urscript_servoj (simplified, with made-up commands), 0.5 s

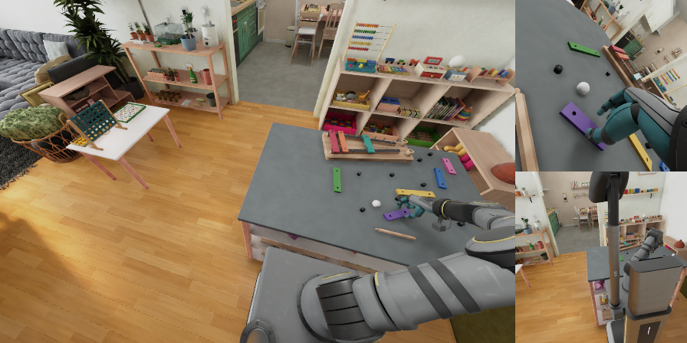R joints 65 40 19 89 32 50 -100, 435 -291 47, 0 0 -100, 88 48 0, 17, tips 13 18 105, 13 60 105, 5 36 62. Torso joints 515. Base. Head 15 52. Camera 12 177 661, 59 16 -79, 26 -97 0
servoj([1.1315, 0.7028, 0.3297, 1.5569, 0.5669, 0.8671, -1.7486])
rq_move(201)
set_thumb([0.013, 0.018, 0.105])
set_index([0.013, 0.060, 0.105])
set_middle([0.005, 0.036, 0.062])
set_torso([0.515])
set_base([0.000, 0.000, 0.0000])
set_head([0.2633, 0.9084])

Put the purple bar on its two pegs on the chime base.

servoj([1.1329, 0.7053, 0.3329, 1.5619, 0.5686, 0.8606, -1.7606])
set_thumb([0.012, 0.018, 0.105])
set_index([0.012, 0.060, 0.105])
set_base([0.000, 0.000, -0.0001])
set_head([0.2610, 0.9077])
